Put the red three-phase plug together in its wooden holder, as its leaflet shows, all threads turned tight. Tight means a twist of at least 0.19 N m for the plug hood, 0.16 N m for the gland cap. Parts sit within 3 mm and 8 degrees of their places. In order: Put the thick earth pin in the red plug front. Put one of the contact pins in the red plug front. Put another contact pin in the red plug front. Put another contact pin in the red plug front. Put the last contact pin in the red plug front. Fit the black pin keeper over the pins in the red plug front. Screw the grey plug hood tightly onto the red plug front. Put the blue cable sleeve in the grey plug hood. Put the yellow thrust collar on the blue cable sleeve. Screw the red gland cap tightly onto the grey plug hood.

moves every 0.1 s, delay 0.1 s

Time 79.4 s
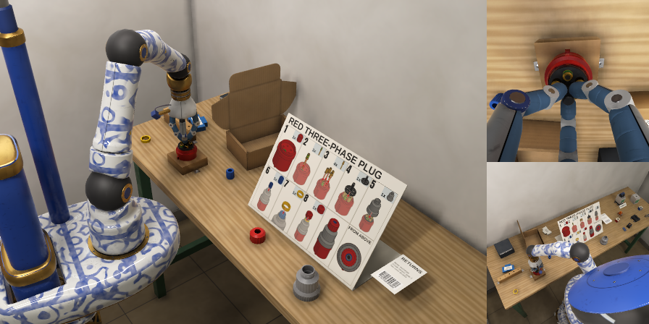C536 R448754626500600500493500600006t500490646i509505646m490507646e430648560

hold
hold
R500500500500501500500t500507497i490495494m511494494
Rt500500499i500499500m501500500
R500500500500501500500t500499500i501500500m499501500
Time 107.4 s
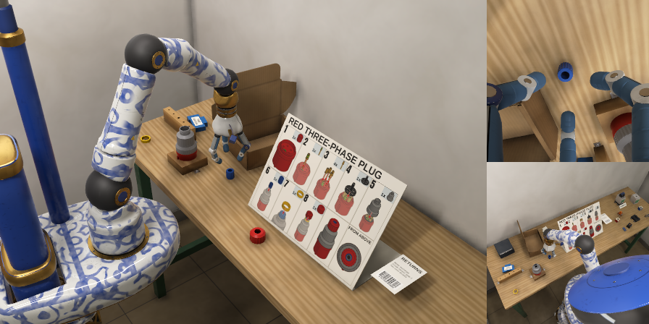C536 R483757607500600500404500528053t500465646i530518646m471517647e442648554

R501529503t500504500i497498500
R500525501t500504500i497498500
R500519500t500502500m503498499
R500513500t500507498i491494497m510494496
R500506500t500501500i500499500m502499499
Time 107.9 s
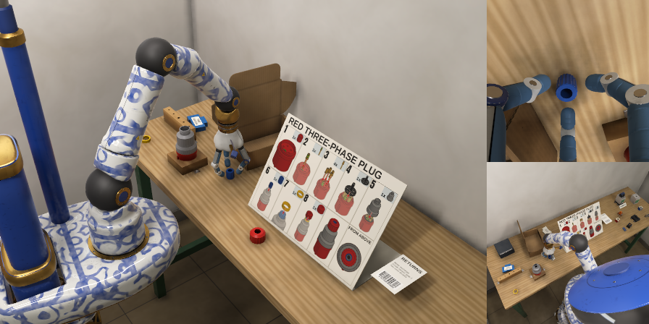C536 R484771608500600500404500528043t500470646i526515646m476514646e446653561

Rt500506499i493496498m507496498
Rt500498501i503502502m495503502
Rt500498501
Rt500500501i501501502m499501502
Rt500504501i497498501m503498501
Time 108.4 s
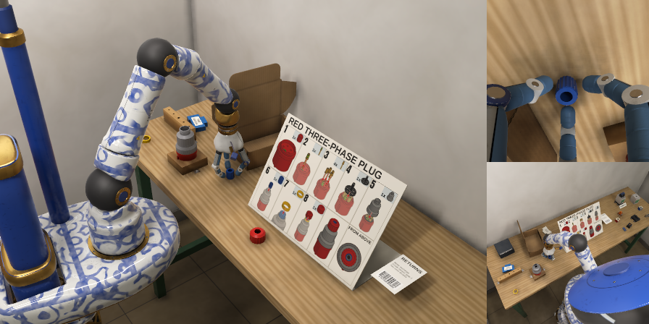C536 R484772608500600500404500528039t500472646i524514646m477513646e447654562

Rt500505500
Rt500505500i495497500m504497500
Rt500506500i495497500m505497500
Rt500505500i495497500m505497500
Rt500505500i495497500m505497500
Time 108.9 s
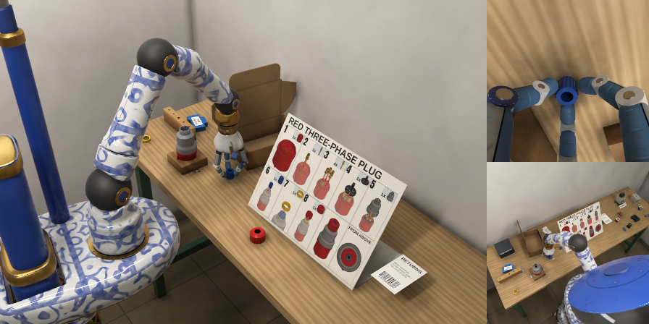C536 R484772608500600500404500528025t500480647i518510647m482510647e447654562

Rt500501500m501500500
Rt500505498i494497497m506497497
Rt500509496i489494494m511494494
R500499500t500510495i487493493m513492493
R500490500t500508497i490495495m510494495
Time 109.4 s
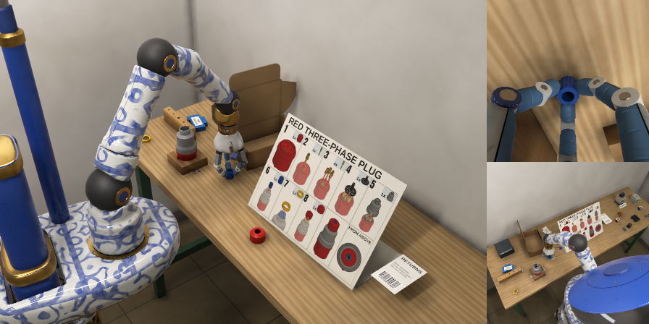C536 R484772608500600500404500528021t500482647i516509647m484509647e447654562

R500479500t500507497
R500467500
R498458501500501500500
R489455504500505500500t500508496i490494494m511494494
R478456508500510500500t500509496i488493494m512493494
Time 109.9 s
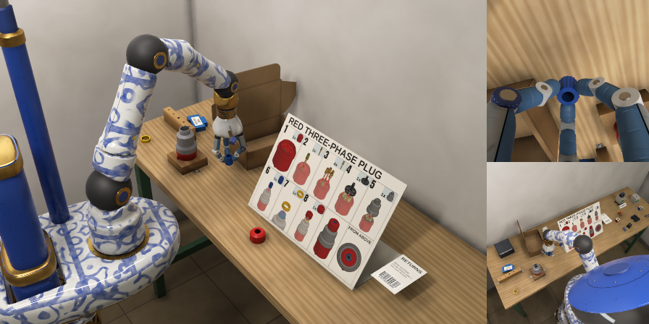C536 R483755608500600500405500530020t500482647i516509647m484509647e442649556

R465465513499516501500t500510495i487492493m513492493
R457475518499520501500t500511495i486492493m514492493
R455479524500521501500
R458481527500521500500
R464484525500518500500
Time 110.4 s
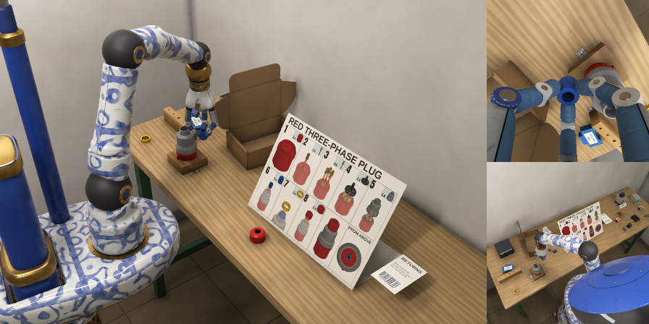C536 R462739617500600500420500560020t500482646i516509647m485509646e430643550

R470489521500515501500
R477494516500512501500
R484497511501508501500
R492498505
hold
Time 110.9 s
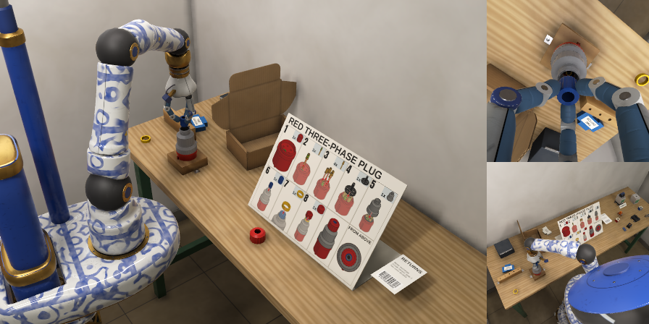C536 R448734626500600500435500576020t500482646i516509647m485509646e426644553

R501500500500500500500
Rm513491492
R500501500
R501506501
R502511501
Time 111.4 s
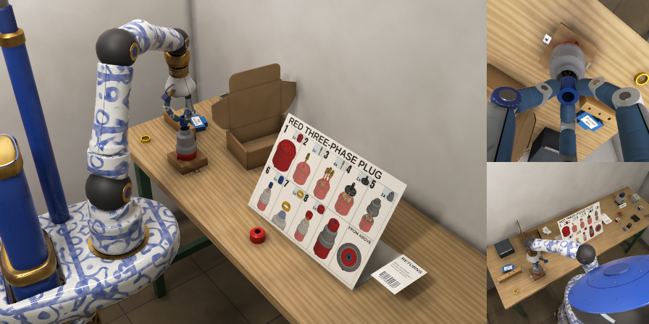C536 R448735626500600500436500576020t500482646i516509647m485509646e426644553

R502513500
R500511500
R500510500
R500509500
R500505500
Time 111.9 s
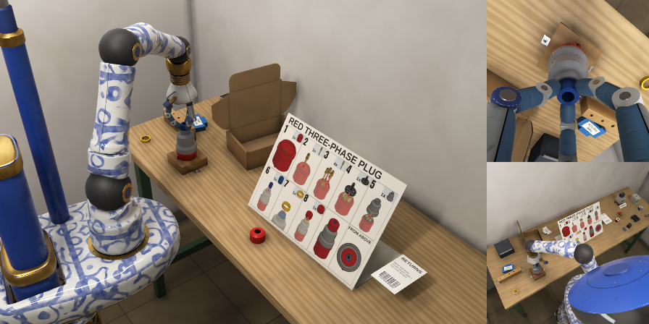C536 R449741626500600500436500576020t500482646i516509647m485509646e427645556

hold
hold
Rt500505498i493496497m507496497
R501502500500501500500t500501500i499500500m501500500
Rt500499500i501501500m499500500
R500502500500501500500t500499500i502501500m499501500
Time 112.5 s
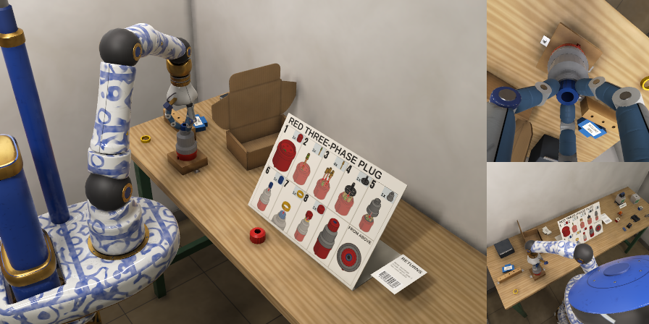C536 R449742626499600500436500577022t500481647i516509646m484509647e427645556

Rt500498499i502501500m498501499
R500500501t500498500i503502501
R497494503500499499500t500491500i509506501m493504500
R493488508500497499500t500491500i510507501m492505501
R482492521500494500500i507505500e494505513
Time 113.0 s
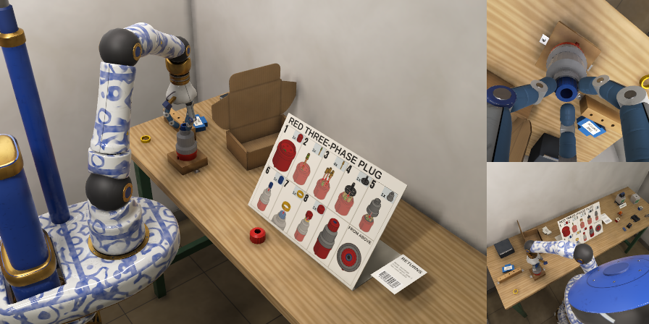C536 R448740627500600500436500577033t500475647i521512647m479512646e427645556

R471500534500491500500i503502500
R462506542500489500500
R456513545501489501500t500512498
R450521547502488502500t500531497
R453526540502488502500
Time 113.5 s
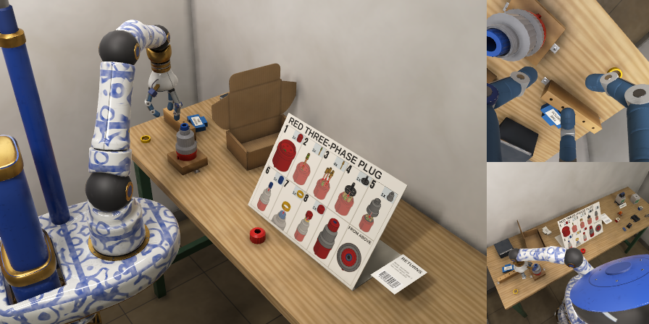C536 R429741646501600498423502564049t500463648i526515647m474515647e423651568

R459520529502489502500t500503499
R463519524502491501500t500498501
R472516519501493501500t500497501
R482510512501495501500
R491504506t500499500
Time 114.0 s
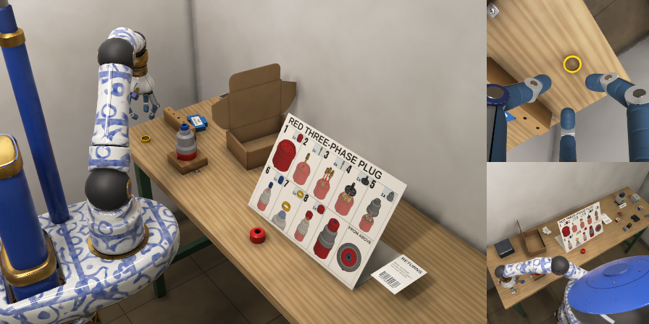C536 R410752659500600499413500550044t500471647i526515647m474515647e417663583

hold
hold
hold
hold
R500509499
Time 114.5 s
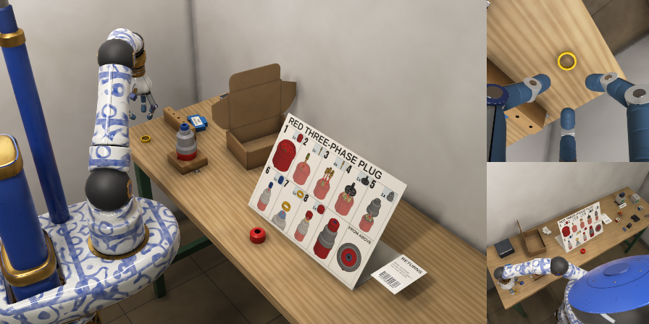C536 R408752660499600500413500549044t500470647i526515647m474515647e416664584

R500520498
R501530497
R501535496
R500535497
R500531499
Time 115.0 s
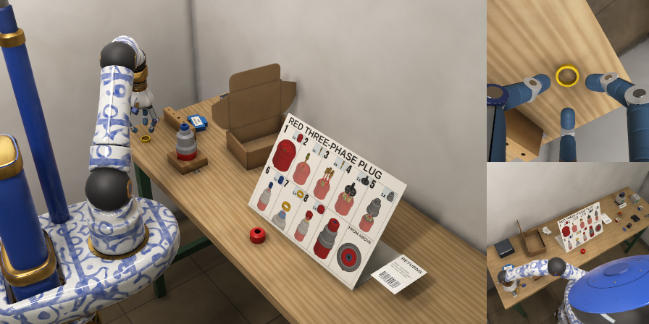C536 R408766659499600500413500549044t500470647i526515647m474515647e417667587

R500524499e496509507
R500516499
R500507499
hold
R500502500
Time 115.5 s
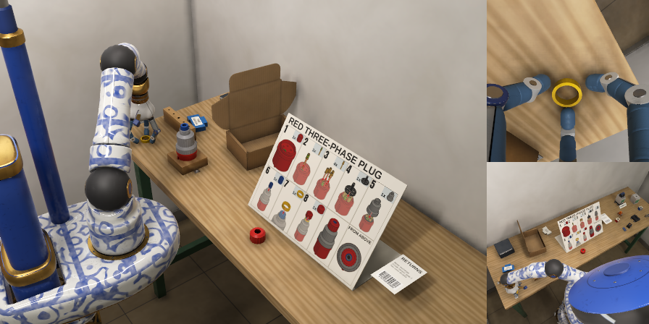C536 R408775659499600500413499549044t500470647i526515646m474515647e416671590

hold
Rt500503500i498499500m502499500
Rt500505500i496498500m504498500
hold
Rt500505500i496498500m504498500
Rt500505500i496498500m504498500
Rt500505500i496498500m504497500
